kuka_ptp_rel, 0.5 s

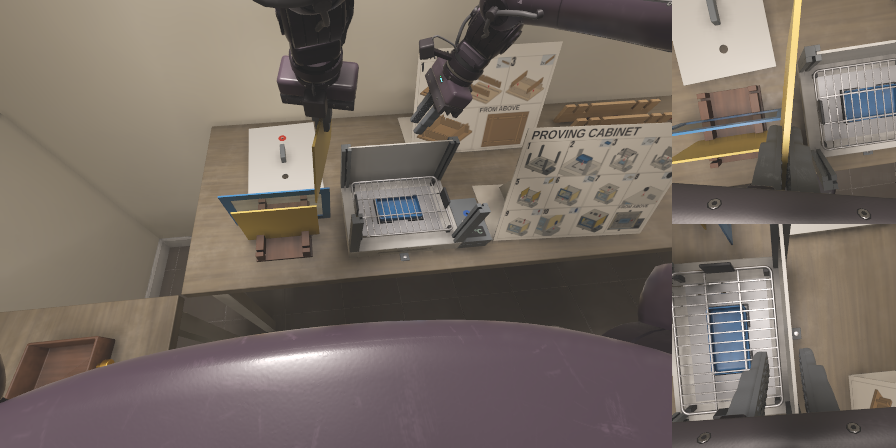R joints 116 39 -129 74 -57 39 -139, 608 -245 261, 6 34 -94, 100 -1 6, 25. L joints 124 8 -110 90 -70 19 -21, 529 -25 347, 27 -4 -96, -23 -97 -2, 3. Torso joints 894. Base. Head -6 60. Camera 124 -9 688, 49 -5 -87, -10 -100 0

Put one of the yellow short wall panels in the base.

R: PTP_REL {A1 0.01, A2 -0.05, A3 0.06, A4 0.09, A5 -0.02, A6 -0.08, A7 0.11}
L: PTP_REL {A1 -1.14, A2 -6.57, A3 -0.69, A4 -7.44, A5 -1.65, A6 -1.00, A7 10.58}
L: GRIP(0.0)
